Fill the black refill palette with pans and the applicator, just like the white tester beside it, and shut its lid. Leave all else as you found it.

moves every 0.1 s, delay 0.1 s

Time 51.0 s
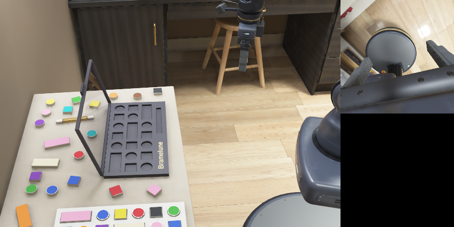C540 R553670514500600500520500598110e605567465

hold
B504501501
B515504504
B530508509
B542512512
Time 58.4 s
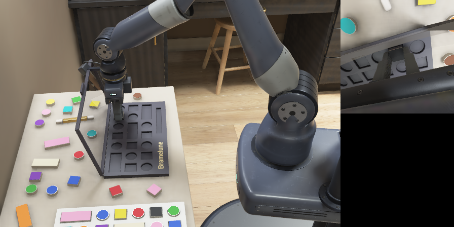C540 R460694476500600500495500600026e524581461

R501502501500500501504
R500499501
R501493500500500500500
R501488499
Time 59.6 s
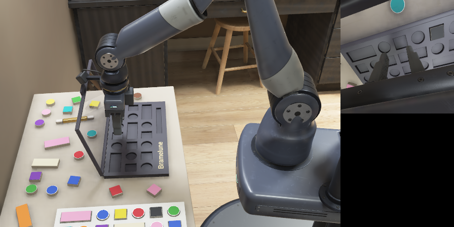C540 R463685451497600501495499600037e532575450

R503492451
R501492451499500501500
R499492451499499502500
R497493451
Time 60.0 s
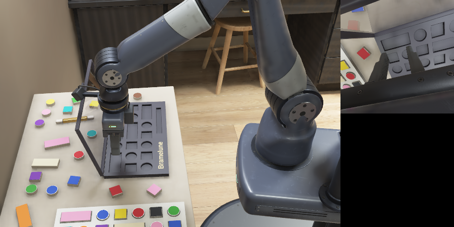C540 R464682429494600500494500600037e535574442

R494494451500499501500
R490495453500499501500
R482497455
R473499461
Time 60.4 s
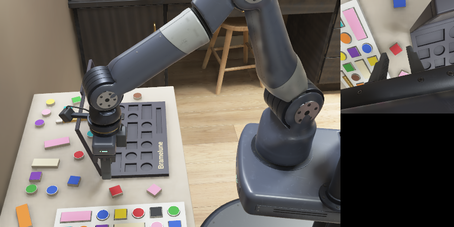C540 R461679408493600500493499600037e533576434

R463504473499500499500
R458507487499500497500
R456510503500501497500
R458511515500501497500
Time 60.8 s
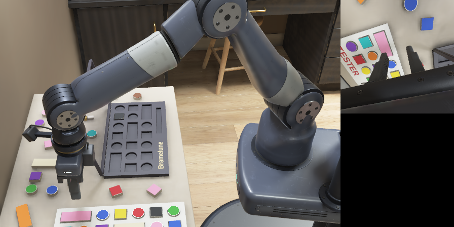C540 R444681397496600500493500600037e520586427

R464510522500501498500
R471509524500501499500
R482507519499501499500
R488505514
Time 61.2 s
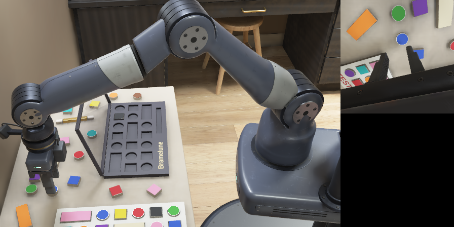C540 R429686406499600500495500600037e507598428

R495502508
R499500503
hold
hold
R502507500501500500500
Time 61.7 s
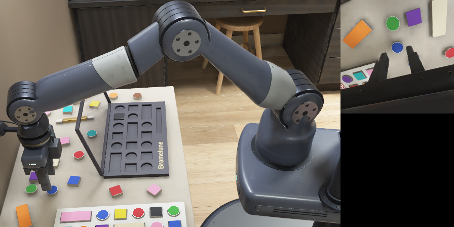C540 R427687409500600500495500600037e504600430

R502515500
R501517500
R501514501500500501500
R501510501
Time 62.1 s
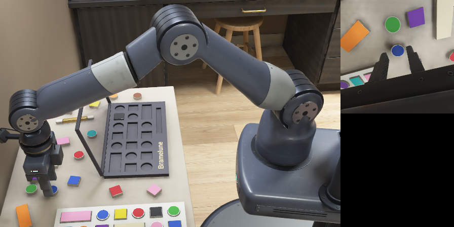C540 R427693408500600501495499600037e502602429

R501505501
R501501501
hold
R501499501500500500485
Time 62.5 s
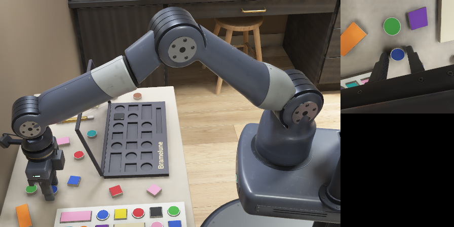C540 R427696408499600501495499600037e502603429

hold
hold
R501499500
R501498500
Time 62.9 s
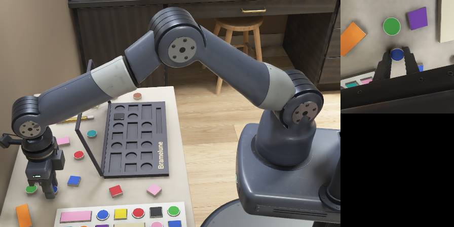C540 R427696408500600501495499600026e502603429

R501493500500500500495
R502486500
R506483494
R513483487
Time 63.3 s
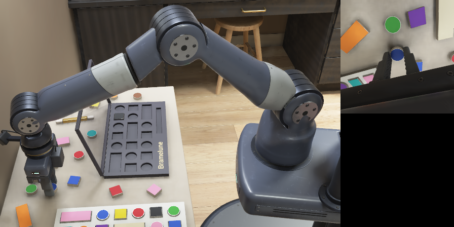C540 R427692408500600501495499600026e503602429

R526484480
R538485477
R545487483
R550490491
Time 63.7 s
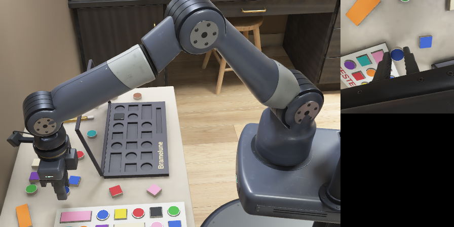C540 R440686399499600501495499600026e511594426

R550493504499500500500
R547495517
R537497532500500500500
R527500542
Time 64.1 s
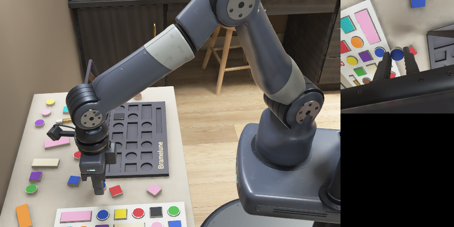C540 R460684403499600500495500600026e526581429

R516503549
R508505551
R503507551
R501507551
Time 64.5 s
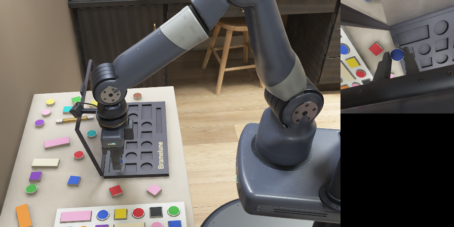C540 R466686424499600500495500600026e532576438

R500508545
R500508539
R500507529
R500505520
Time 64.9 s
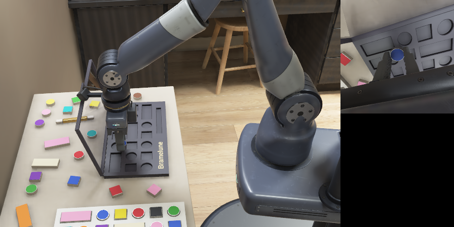C540 R466689443499600500495500600026e531576446

R501503510
R501500503500500499500
hold
hold
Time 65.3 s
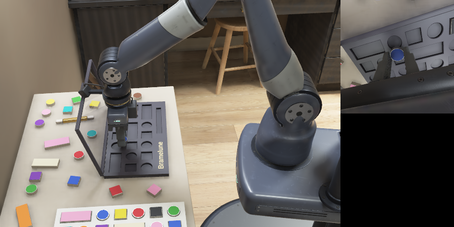C540 R466690446500600501495499600026e530576448

R495502500
R490504499
R491504499
R494502500500500501500
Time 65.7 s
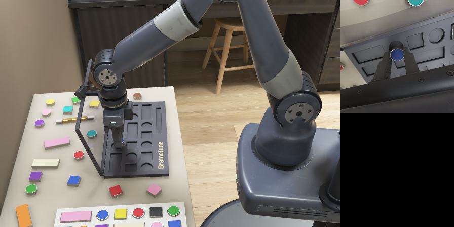C540 R463691446500600501495499600026e528578447

R498504501
R500506501
R501506500
R501504500500500500510
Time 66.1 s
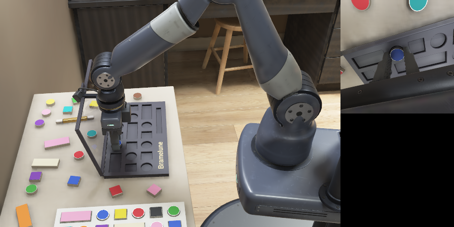C540 R462694446499600501495499600026e526579447

R501502500500500500504
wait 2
R500499501
R500493501
R501487500
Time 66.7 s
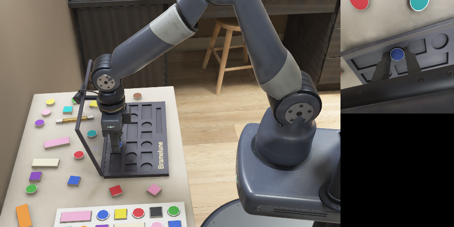C540 R462695446499600501495499600030e525579447

R502479501500501500500
R502472502500503500540
R501461503500507500540
R500450503500509500540
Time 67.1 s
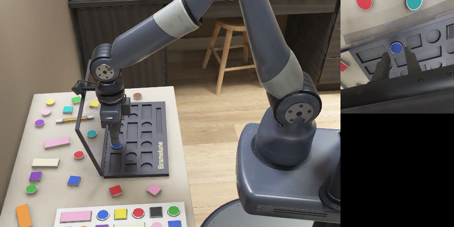C540 R462686446499600501497499600035e530576448

R498445504500511500533
R494447504500512500500
R486449504500514499500
R478452504500516499500
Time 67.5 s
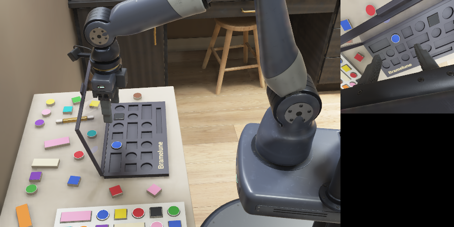C540 R461664448499600501513499599071e539572448

R470462503500517500500
R465472503500518501500
R461484503500518501500
R460494502500518500500
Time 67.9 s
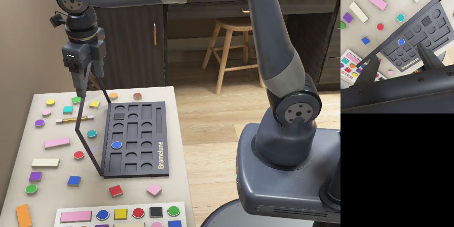C540 R448646449499600501538500593077e532575449

R461505502500519500500
R464513502500519501500
R470520502500518501500
R475527502500518501500
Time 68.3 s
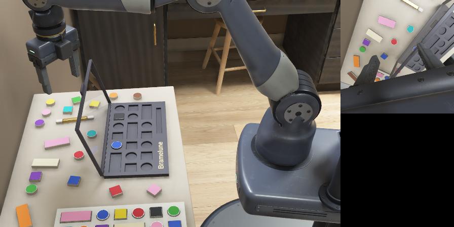C540 R431647450500600501562500578077e516585449

R481533502500518501500
R487540502500518501500
R493545501500518500500
R497548501500518500500
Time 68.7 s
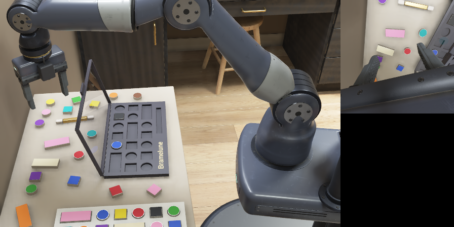C540 R422662450499600501581500558077e507594449

R499546500500516501500
R501539500500513501500
R501530500500510500500
R500520500499507500500
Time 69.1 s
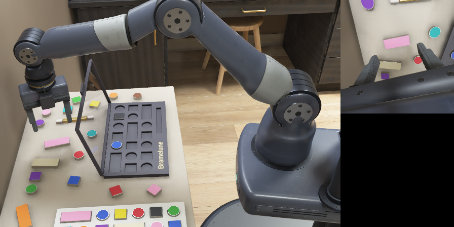C540 R421682450500600501593500536077e502599449

R500509500
R501502500500501500500
hold
hold
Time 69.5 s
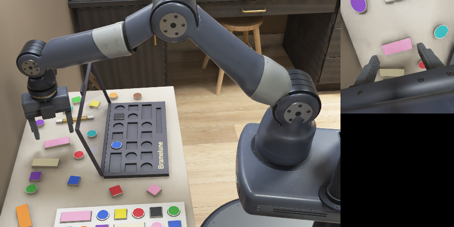C540 R421687450500600500595500530077e501601449

R500506501
R500514501500501501500
R501518501
R501515501
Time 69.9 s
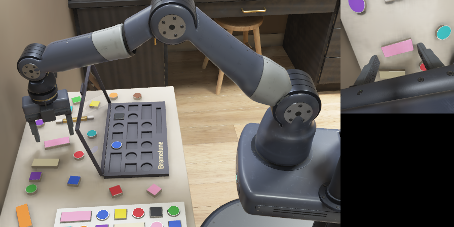C540 R420691450500600501596500529077e500602449

R501510501
R501506501
hold
hold
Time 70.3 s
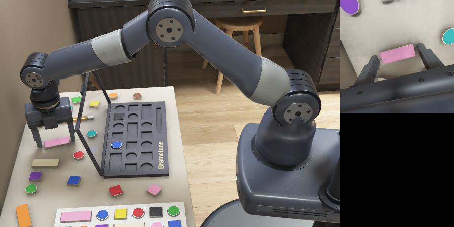C540 R421696450499600501596500529077e499604449

R501499500500500500485
hold
hold
hold
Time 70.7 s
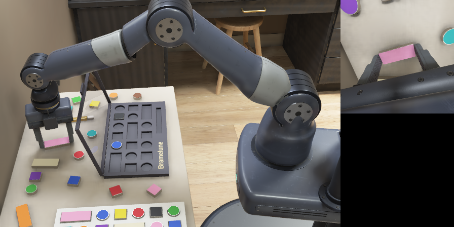C540 R421696450499600501596500529067e499604449

R501498500
R501493500500500500495
R500487499
R500484492500498500500
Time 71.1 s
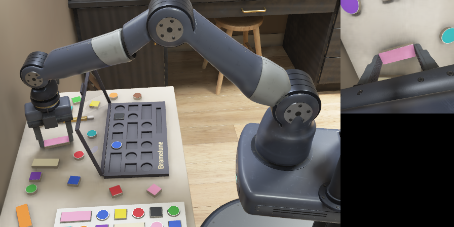C540 R421694450500600501596500529066e499604449

R500484483500495500500
R500485468500492500500
R501485455500489500500
R503487449500486500500
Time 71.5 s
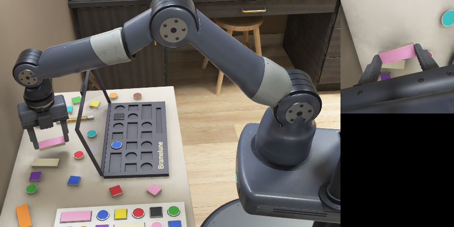C540 R420688440500600501593500538066e500602445

R506489449500485500500
R510491450499485500500
R514492451499484500500
R521494456500483500500
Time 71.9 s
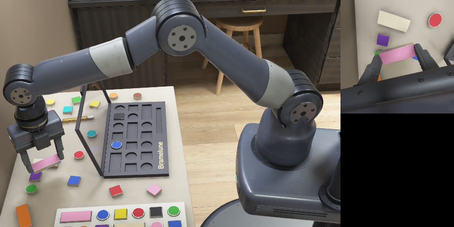C540 R424683417499600501581500558066e503600435

R526496461500483500500
R532496468500482500500
R536498477500482500500
R540499486500483500500
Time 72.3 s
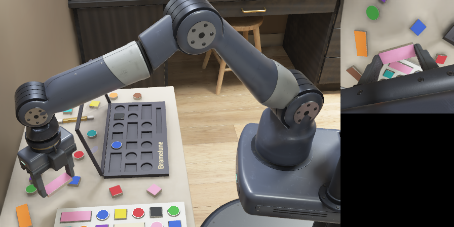C540 R436682401499600501563500578066e510595427

R542499495500483500500
R541500506500482499500
R540502515500482499500
R535504523500483500500
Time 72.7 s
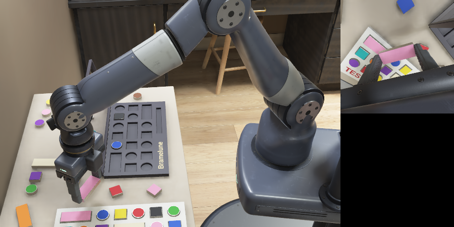C540 R453683400499600501539499592066e521584427

R530505531500483500500
R523507540500483499500
R517509546500483499500
R509510544500485499500
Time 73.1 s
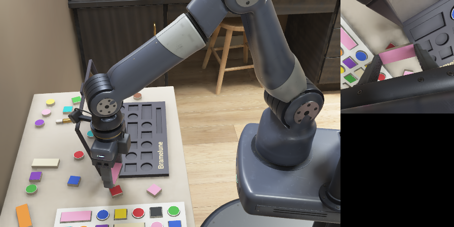C540 R465686415499600501514500599066e530577434

R503509538500487500500
R501508529500491500500
R501505520500494500500
R500502510
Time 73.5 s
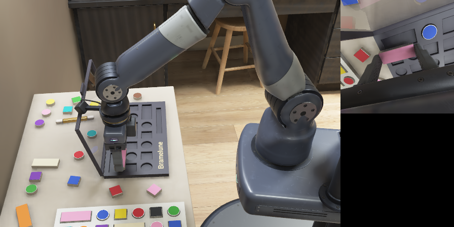C540 R466690430499600500497500600066e531576441

R500500503501499500500
hold
hold
R495502500
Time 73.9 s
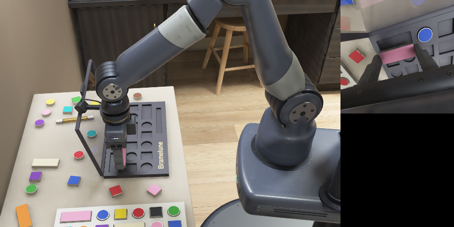C540 R466690431499600501495499600066e530577441

R491505500
R491504500
R494502500
R498503500
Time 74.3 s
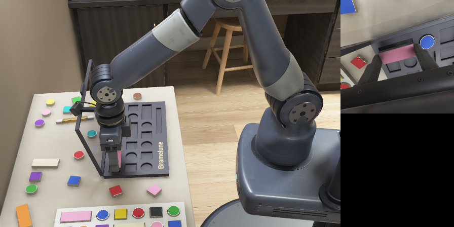C540 R463692431500600501495499600066e527578441

R499505500
R500505501
R501504501500501500510
R501503501500501500504
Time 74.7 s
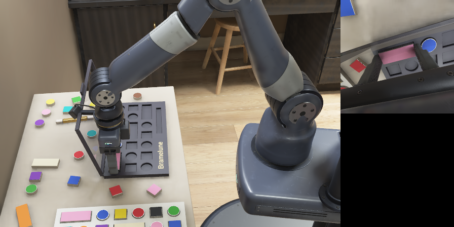C540 R462694431499600501495499600067e525579441

R501500500
R501494500
R501488500
R502486496
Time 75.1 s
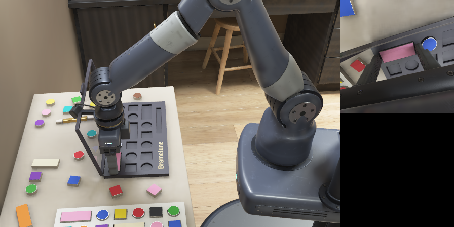C540 R462693431499600501496499600070e526579441

R504486488500502500467
R507484474500505500500
R508484462500507500500
R503486455499508499500
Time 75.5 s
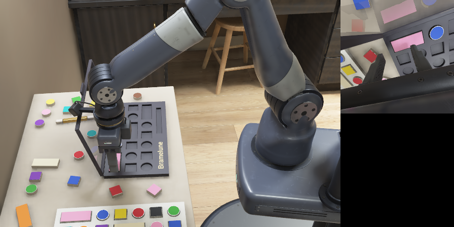C540 R464686422499600501501499600048e530577439

R495491454499508497500
R484496457499509495500
R474500462499511494500
R465504472498512493500
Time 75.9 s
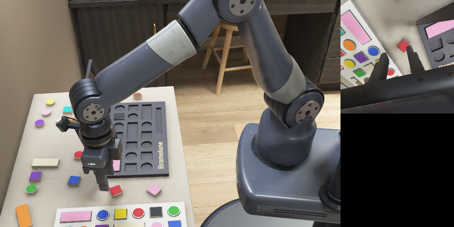C540 R460683403505600500514499599037e527580431

R459507482497512492500
R458507498497513492500
R460506511497514492500
R467504525496514492500
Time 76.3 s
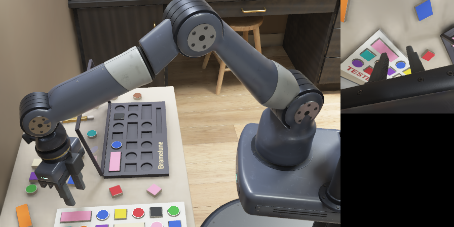C540 R443686397517598495533499594037e510595426

R476503536496514493500
R487500545496513494500
R495500547496511494500
R500499549496510495500
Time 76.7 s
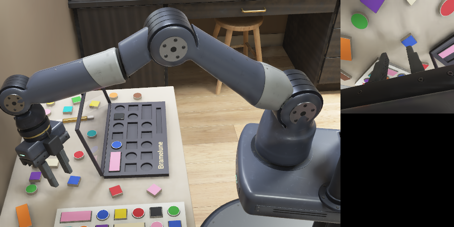C540 R434687413526595485552499586037e499606434

R503500548496510495500
R505499543496509496500
R506499537497508496500
R505499527498506497500
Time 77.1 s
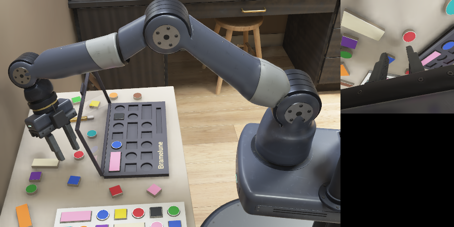C540 R434688433530592475563500577037e497607447

R504499518499503498500
R503499509
R502499503500501500500
hold
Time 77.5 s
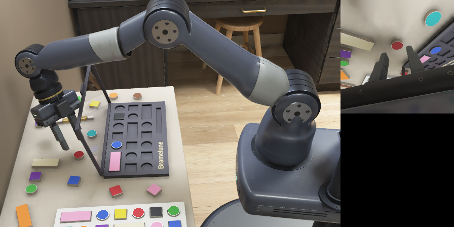C540 R436687440531591472567500574037e497607452

hold
R503507498
R506514496
R507516496
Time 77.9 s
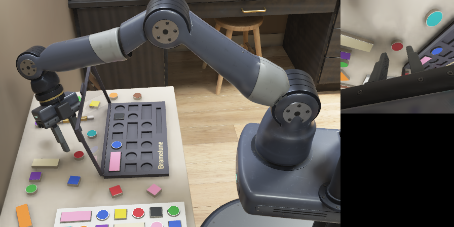C540 R436690439531591472567500574037e497606452

R506513497
R505509497
R503505498
hold
